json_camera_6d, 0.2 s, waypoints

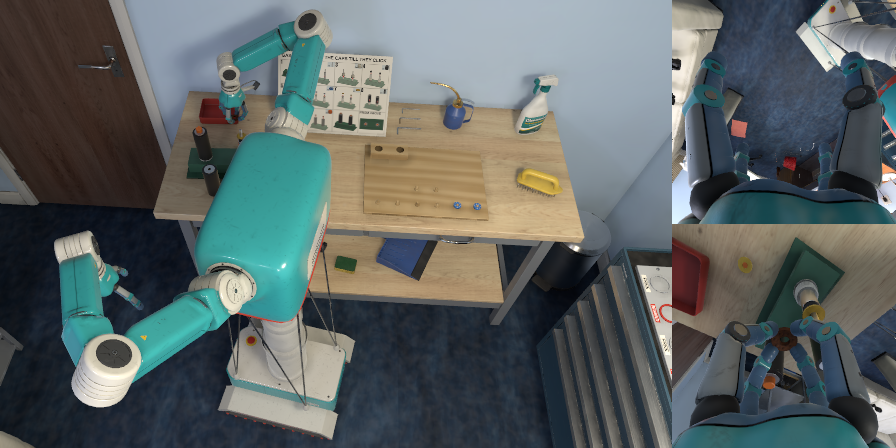R -346 -367 1852, -6 54 84, -28 79 -54, 22, tips 0 -17 123, 18 0 123, 0 18 123, -18 0 123. L -527 175 1267, -3 57 82, 23 -80 56, 126, tips 0 73 123, 73 0 123, 0 -73 123, -73 0 123. Base. Camera 1552, 3 -56 -83
{"right": {"position": [-0.346, -0.367, 1.852], "rotation": [0.958, 0.269, -0.102, -0.281, 0.795, -0.538], "gripper": 0.022, "thumb": [0.000, -0.017, 0.123], "index": [0.018, 0.000, 0.123], "middle": [0.000, 0.018, 0.123], "ring": [-0.018, 0.000, 0.123]}, "left": {"position": [-0.527, 0.175, 1.267], "rotation": [-0.974, -0.204, 0.102, 0.225, -0.796, 0.561], "gripper": 0.126, "thumb": [0.000, 0.073, 0.123], "index": [0.073, 0.000, 0.123], "middle": [0.000, -0.073, 0.123], "ring": [-0.073, 0.000, 0.123]}, "base": [0.000, 0.000, 0.000]}

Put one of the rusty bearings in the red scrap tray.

{"right": {"position": [-0.370, -0.405, 1.874], "rotation": [0.935, 0.341, -0.095, -0.339, 0.789, -0.512], "gripper": 0.007, "thumb": [0.000, -0.014, 0.122], "index": [0.014, 0.000, 0.122], "middle": [0.000, 0.013, 0.121], "ring": [-0.013, 0.000, 0.121]}, "left": {"position": [-0.527, 0.175, 1.267], "rotation": [-0.974, -0.204, 0.102, 0.225, -0.796, 0.561], "gripper": 0.126, "thumb": [0.000, 0.073, 0.123], "index": [0.073, 0.000, 0.123], "middle": [0.000, -0.073, 0.123], "ring": [-0.073, 0.000, 0.123]}, "base": [0.000, 0.000, 0.000]}
